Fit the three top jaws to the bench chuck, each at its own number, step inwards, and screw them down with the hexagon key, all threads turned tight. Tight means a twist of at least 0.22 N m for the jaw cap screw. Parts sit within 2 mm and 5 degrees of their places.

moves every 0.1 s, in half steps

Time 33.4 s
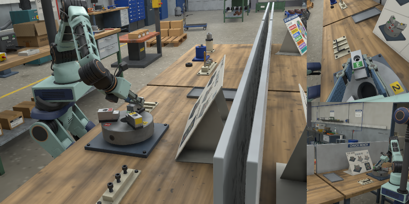C520 R476600527540562567586500449032e423511551

R502502496500500496500
R503504495500500496500
R502504496
R501506498501500498500
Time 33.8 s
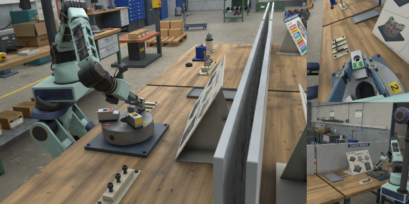C520 R477601526541561568586498449032e422512550

R500508500
R500508500
R500510500
hold
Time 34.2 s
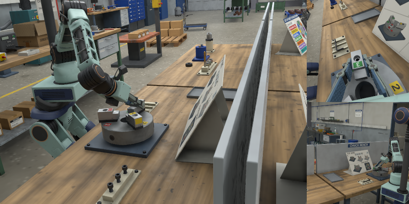C520 R477602526541561568586498449032e422513550

hold
R503504499500500500518
hold
hold
hold
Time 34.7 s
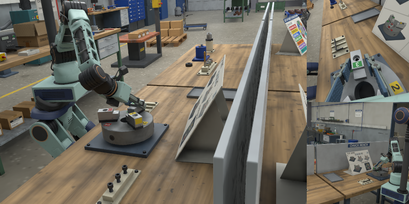C520 R477603526541561568586498449049e423513549

R497498501
hold
hold
hold
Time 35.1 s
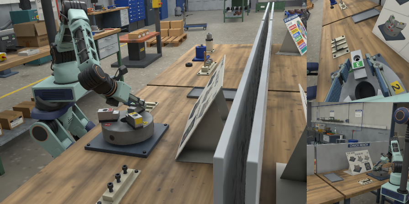C520 R477602526541561568586498449050e422513550

R494470486499502502500
R487440468495508504480
R485438438491526513500
R488456410485548524500
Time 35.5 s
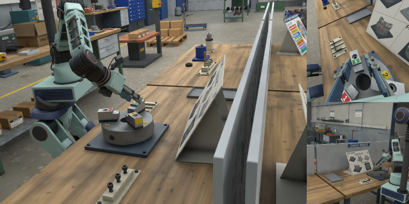C520 R475593519544565562581500442041e420508552

R488472392484560526500
R488482392484564521500
R489490391485568515500
R489496388486572509500
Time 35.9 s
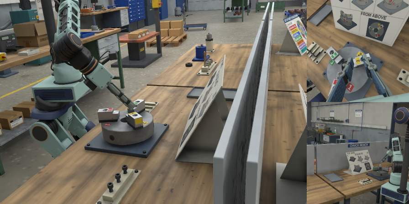C520 R472588493555579526539503408030e418503555

R489500388487572502500
R489506388488572496500e502490513
R490514389490570488500e504498505
R489526391490568484500
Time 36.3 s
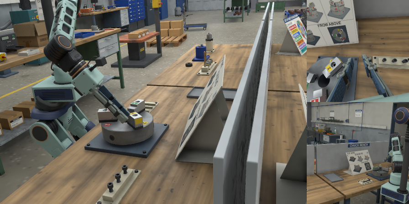C520 R470590468563577489487497401030e417501557

R488544397491564477500
R491560409492556476500
R490568425496544478500
R493568440497534480500
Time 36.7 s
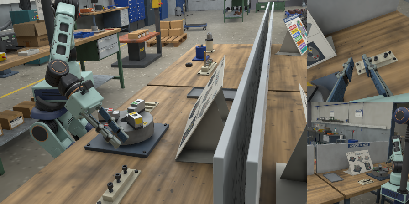C520 R467603449566566463451500413030e416507550

R497560458496524487500
R504548475497514492500
R505532487
R505516496
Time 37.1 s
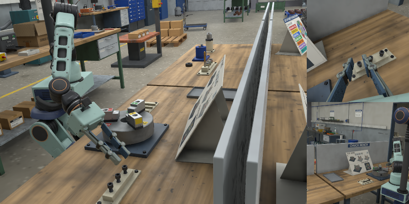C520 R468611444565562456444501417030e415514545

R502508501
hold
hold
hold
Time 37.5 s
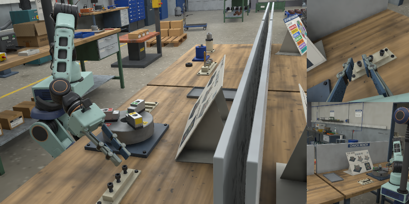C520 R468612444565562456443501418030e415515545

R506514497498502499500
R510528494
R509528496
R504514497
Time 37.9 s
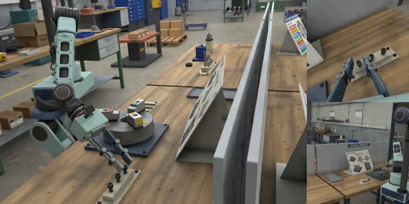C520 R469616443565561455443501418030e416518543

hold
hold
R500500500500500500470
hold
hold
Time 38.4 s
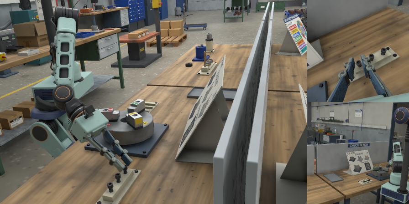C520 R469617443565561455443501418023e416518543

hold
hold
hold
hold
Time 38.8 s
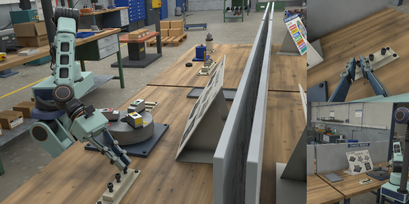C520 R469617443565561455443501418015e416518543

hold
R500478500
R499458502
R495446513500498500500
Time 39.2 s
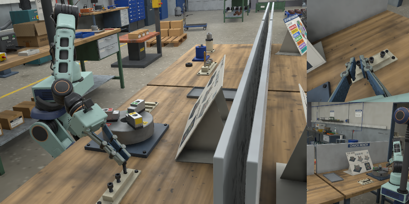C520 R469611444565561455443501418015e416515544

R493446526
R486436544502496501500
R480426564502492501500
R473430583502490501500e481426562
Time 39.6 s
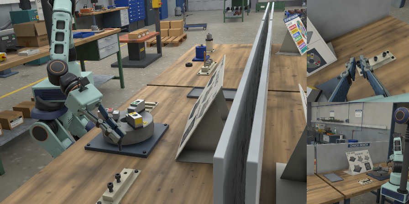C520 R466596455567561457446501416015e413502553

R467446593502490501500
R467460602502488501500
R465470606502486501500
R466478609503486499500
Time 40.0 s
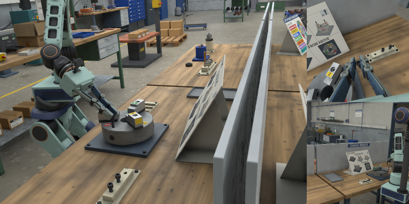C520 R458587477569561463453500412015e406488568

R465484610503486499500
R465488610502486501500
R465488606502488501500
R467490598503488499500
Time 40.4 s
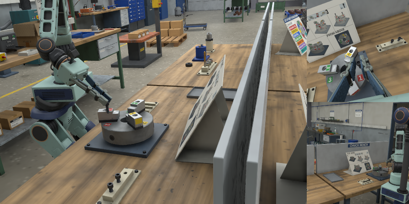C520 R451584498572561468459500409015e398478582

R473494583503488499500
R481504562
R489510544500494500500
R492514523
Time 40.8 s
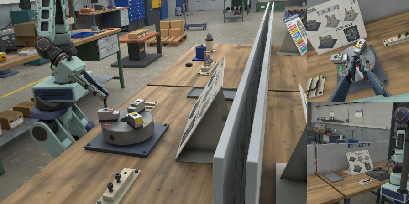C520 R447585513574561472465501406015e394475589

R496510507
hold
hold
hold
R501504498499500502500
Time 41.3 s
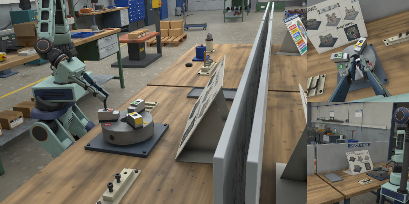C520 R447586513574561473465501406015e394475589

R502508496497500505500
R502512496
R500514500
R500516500
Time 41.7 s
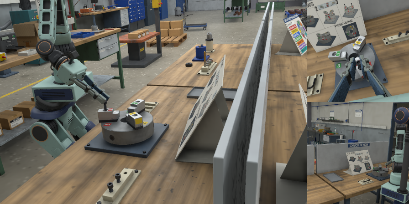C520 R447588512573563472465499406015e395476588

R500518500
R500520500
R500522500
R500518500
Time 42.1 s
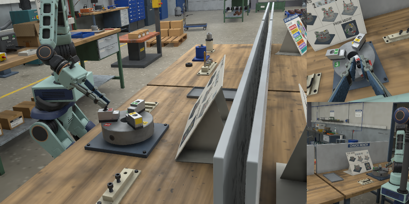C520 R447593512573563472465499406015e397477584

R500514500
R500510500
R500506500
hold
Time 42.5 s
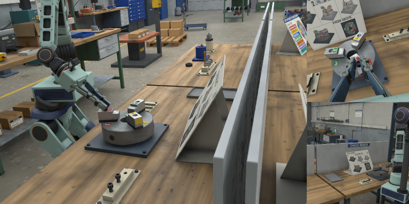C520 R447595512573563472465499406015e397478582

R500502500
hold
hold
R502500501500500500513
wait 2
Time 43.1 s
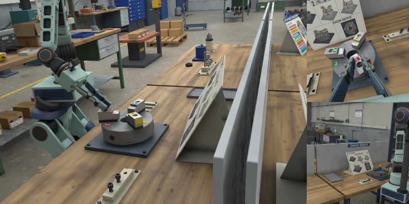C520 R447595512573562472465499406021e398478582

hold
hold
R498500499
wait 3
R500490478500502500500
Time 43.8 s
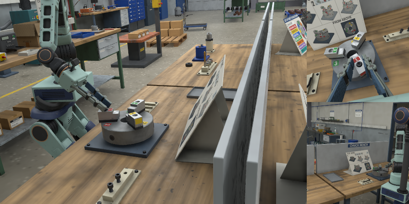C520 R447595512573562472465499406028e398478582

R503480452500506500503
R512488421500508500503
R521502398500510500503
R525508387501512498500
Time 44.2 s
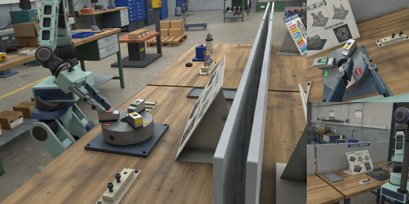C520 R449593496571563468460499408031e401482576

R525506387499514497500
R523506386497514496500
R524510384497514496500
R524514384496514498500
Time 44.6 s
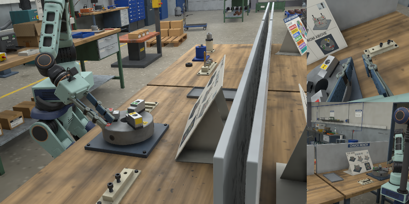C520 R455595471569561462452500412031e407492562

R524516389496514498500
R523524390497514496500
R522532394497514496500
R521542407497512496500
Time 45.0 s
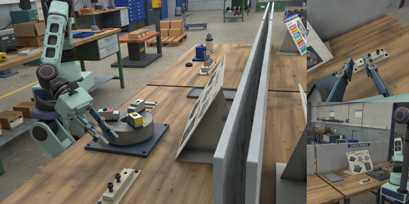C520 R460600448567560456444501417031e411506550

R517548423497510496500
R514544447496508498500
R511538465
R509526482498504499500
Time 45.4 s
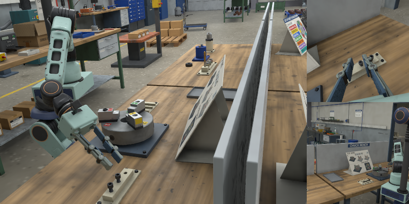C520 R463610435565559452440501420031e413519541

R504514493
R501504498
hold
hold
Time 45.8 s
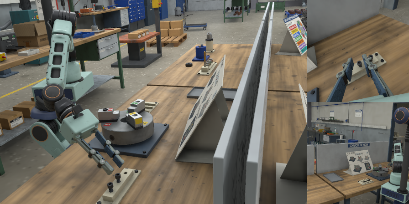C520 R464612434565559451440501420031e413520540

hold
R506514497
R511528492500498500500
R508526493
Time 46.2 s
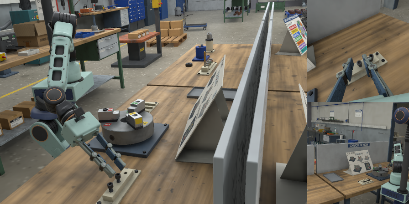C520 R465614434565559452440501420031e414523539

R502510496
hold
hold
R500500500500500500469
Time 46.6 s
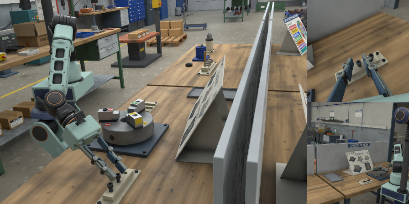C520 R465617433565559452440501420031e414524538

hold
hold
hold
hold
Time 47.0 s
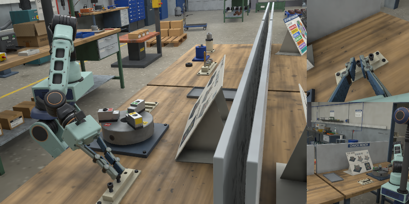C520 R465617433565559452440501420016e414524538

hold
hold
hold
R500478500
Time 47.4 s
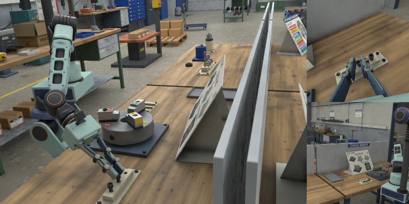C520 R465616433565559452440501420015e414524538

R502458501
R502448510
R503452520500496500500
R507440535502494501500
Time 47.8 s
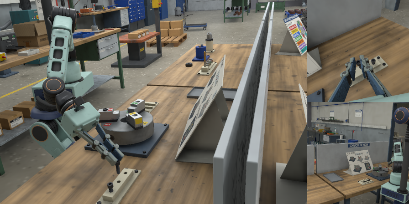C520 R466607435566558452441501419015e414517542

R509430552502490501500
R513428570502486501500
R511440582502484501500e501436555
R515454592502482501500e499442554
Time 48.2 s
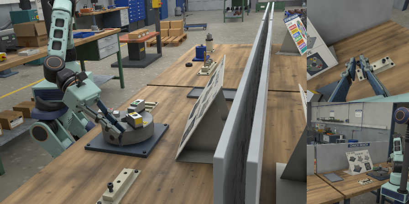C520 R468591452570559459449501414015e413503553

R518464600502480501500
R519474602502480501500
R519482602502480501500
R519486602502478501500
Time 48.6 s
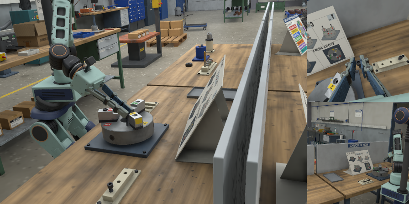C520 R472586471574559468460500408015e411492564

R518488600501480498500
R515490587501482498500
R514492573501484498500
R510502555501488498500
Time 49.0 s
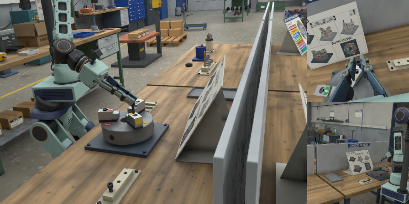C520 R475583491578558478473501404015e408485572

R506512537501492498500
R504512518
R500508504
R500504500
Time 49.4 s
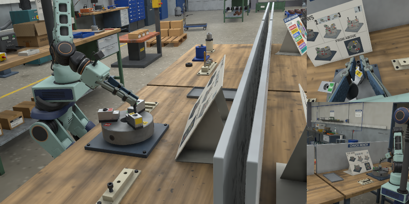C520 R476585495579558480475501403015e408485573

hold
hold
hold
R500506500500500504500
R498512499498500508500
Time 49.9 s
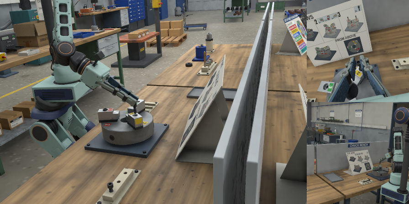C520 R476586495578559481475501403015e408485573

R498516499
R500516500
R502518501
R500518500
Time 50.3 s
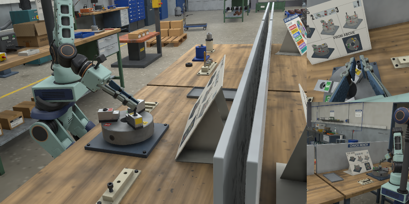C520 R476590495577561480475500403015e409486572

R500518500
R500520500
R500520500
R500514500
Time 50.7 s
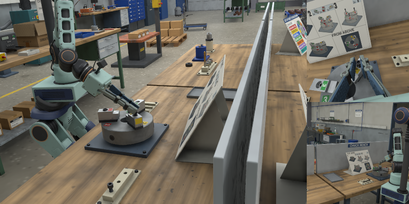C520 R476594495577561480475500403015e410488569

R500508500
R499506502
hold
hold
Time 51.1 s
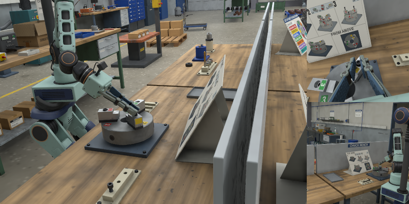C520 R476595495577561480475499403015e411488569

hold
R500500500500500500513
hold
hold
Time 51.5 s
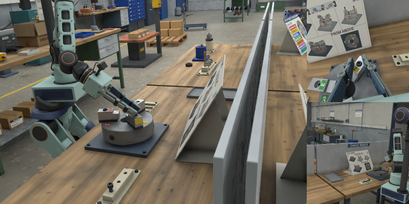C520 R476595495577561480475499403028e411488569

hold
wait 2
R491480479500504500500
R481460454500508500503
R476458424502512501503
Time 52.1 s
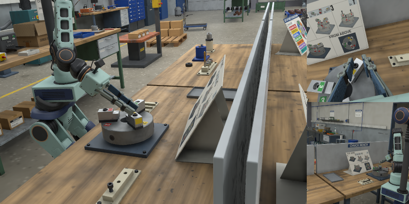C520 R474592492577561478473500404028e409488569

R477468402501518503500
R476480390501520503500
R474488385500520500500
R472498384500522500500
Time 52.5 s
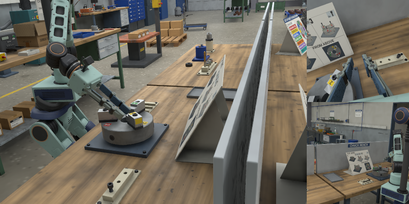C520 R468586467572562469460501408031e411493562

R474504385498522499500
R475514388496522498500
R476530390497522496500
R479552401499520497500
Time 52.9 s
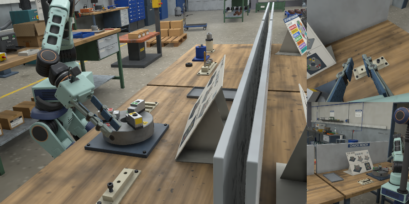C520 R463589443567562458446501416031e412505550

R482568414496516498500
R485574429496514498500
R490574445497510496500
R495562461496508498500
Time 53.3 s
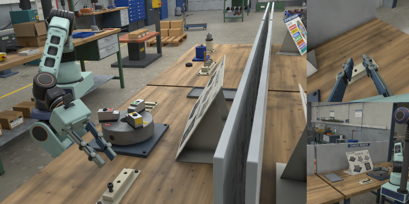C520 R460604427564561452439502421031e411521539

R500552475e507546479
R505532487
R505516496
R501504498
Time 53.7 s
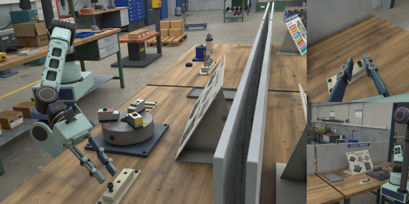C520 R460612424563560450438501422031e412528536

hold
hold
hold
R506514497501502498500
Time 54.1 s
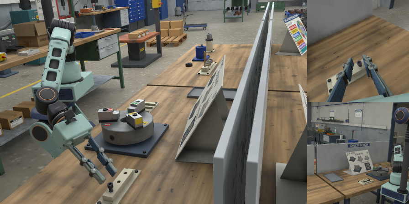C520 R460612424563560450437501422031e412528536

R511528492
R508526493
R504510497
hold
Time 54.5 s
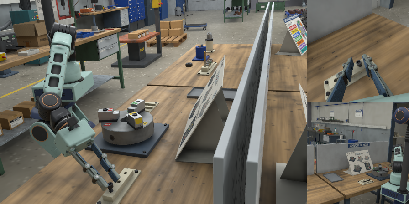C520 R462617423563560450437502423031e413532535

hold
R501500498
R501500498500500500469
R500500500
hold
